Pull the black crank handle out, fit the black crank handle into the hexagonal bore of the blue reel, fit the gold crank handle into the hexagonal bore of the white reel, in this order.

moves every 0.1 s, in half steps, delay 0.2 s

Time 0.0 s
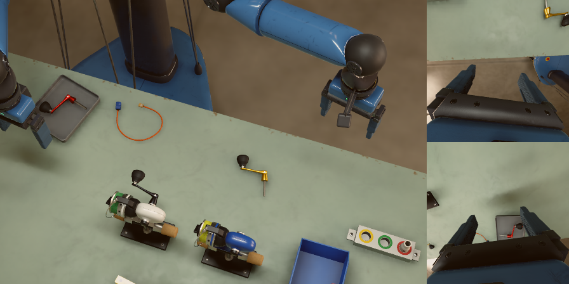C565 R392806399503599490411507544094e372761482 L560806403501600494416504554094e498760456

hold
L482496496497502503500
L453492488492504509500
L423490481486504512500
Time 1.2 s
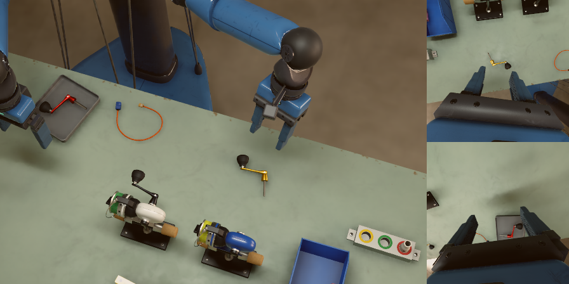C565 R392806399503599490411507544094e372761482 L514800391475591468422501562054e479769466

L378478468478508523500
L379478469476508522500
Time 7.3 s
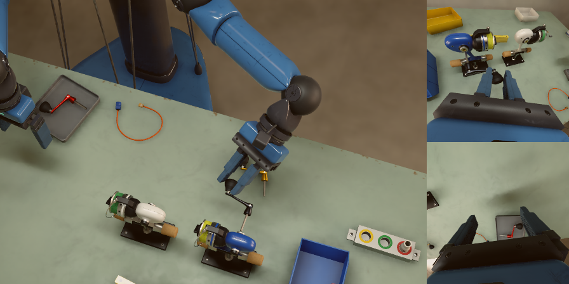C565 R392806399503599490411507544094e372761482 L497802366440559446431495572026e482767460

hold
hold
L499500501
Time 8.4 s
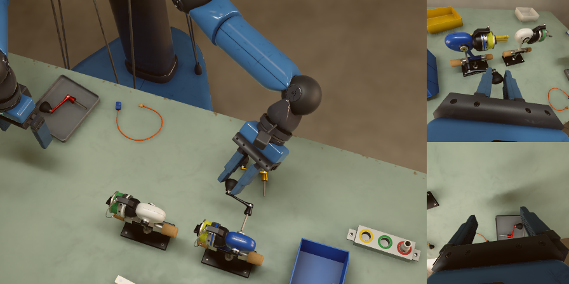C565 R392806399503599490411507544094e372761482 L497802366440559446431495572026e482767460

L497498494
L497498494
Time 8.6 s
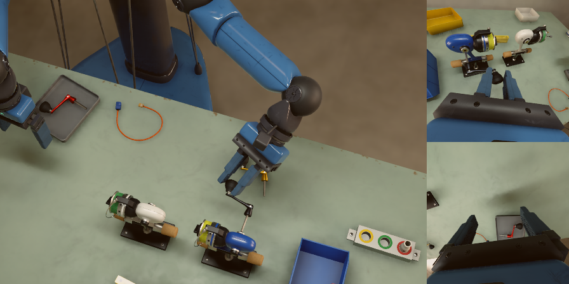C565 R392806399503599490411507544094e372761482 L497801365440559446431495572026e482766460

L497498494
L499498496
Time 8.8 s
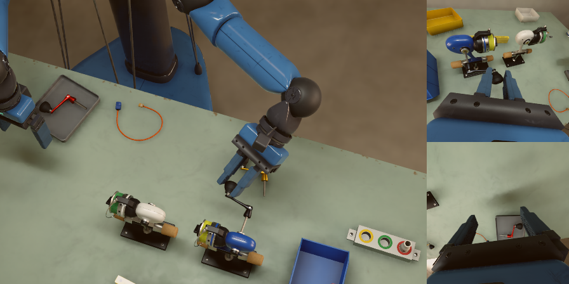C565 R392806399503599490411507544094e372761482 L497801365440559446431495572026e482766459

hold
hold
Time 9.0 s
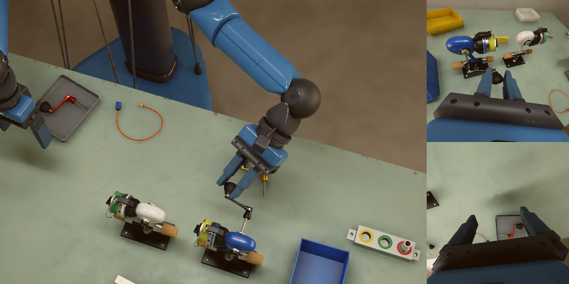C565 R392806399503599490411507544094e372761482 L497801364440559446431495572026e482766459

hold
L499500499499500499500
L497502494497500497500
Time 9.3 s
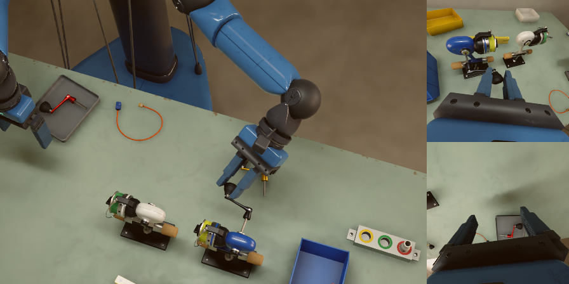C565 R392806399503599490411507544094e372761482 L497801364440559446431495572026e483766459

L497502492
L497500489
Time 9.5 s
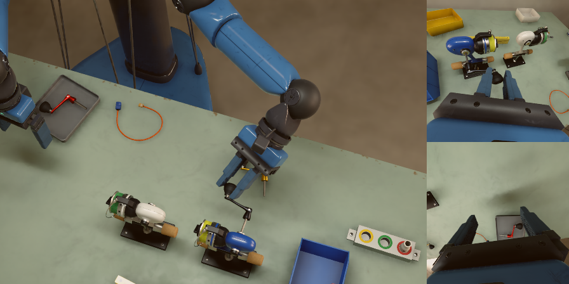C565 R392806399503599490411507544094e372761482 L496801364440559446431496572026e483766459

L497500489
L497500489
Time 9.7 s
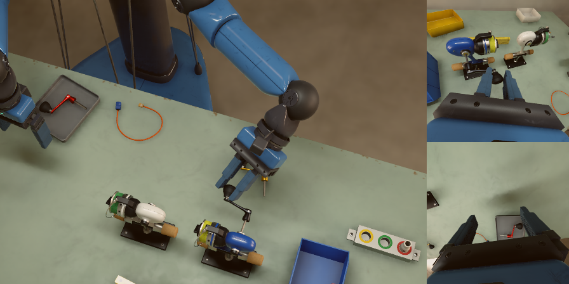C565 R392806399503599490411507544094e372761482 L496802363441559445431497572027e482766458

L498500487
L497500486
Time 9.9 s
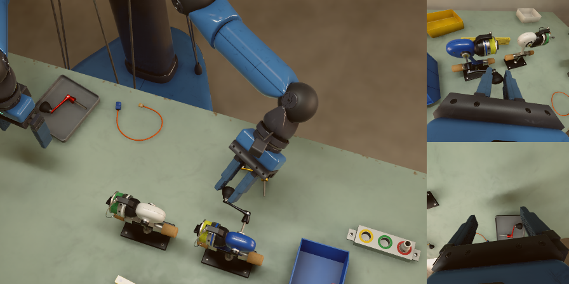C565 R392806399503599490411507544094e372761482 L496802362440559446431497572027e483766458

L497500486
L498500487
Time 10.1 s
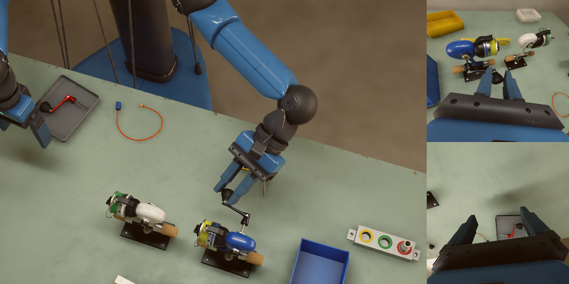C565 R392806399503599490411507544094e372761482 L495802361440559446431496572027e483766457

L498500487
L497500486
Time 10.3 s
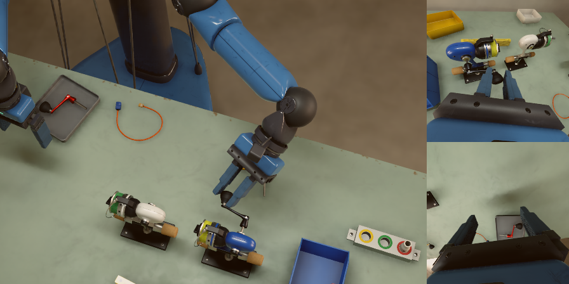C565 R392806399503599490411507544094e372761482 L495802360440559446431496572027e483765456

L497500486
L497500486
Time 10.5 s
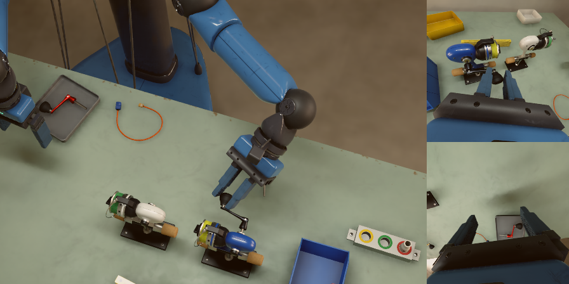C565 R392806399503599490411507544094e372761482 L494802358440559446431496572027e483765455

L498500490
hold
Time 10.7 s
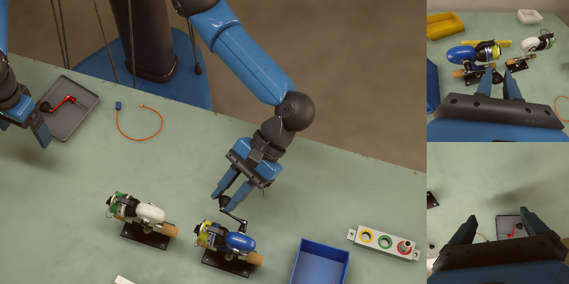C565 R392806399503599490411507544094e372761482 L494802357440559446431497572027e483765455

hold
L500500500
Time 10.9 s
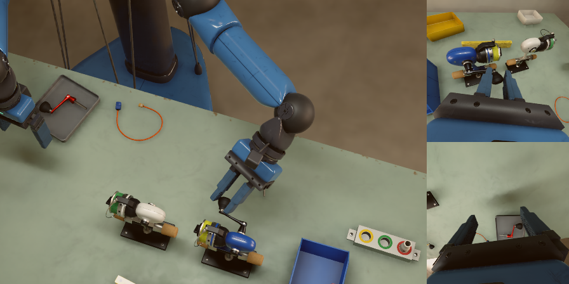C565 R392806399503599490411507544094e372761482 L494802357440559446431496572027e483764454

hold
hold
hold
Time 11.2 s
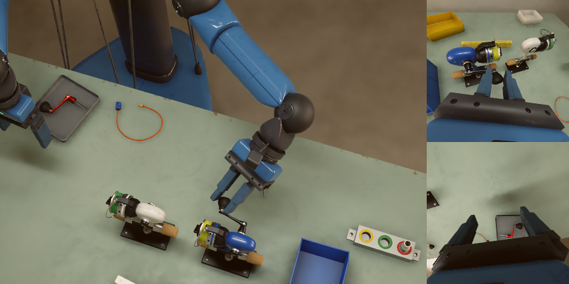C565 R392806399503599490411507544094e372761482 L494802357440559446431496572027e483764454

hold
hold
hold
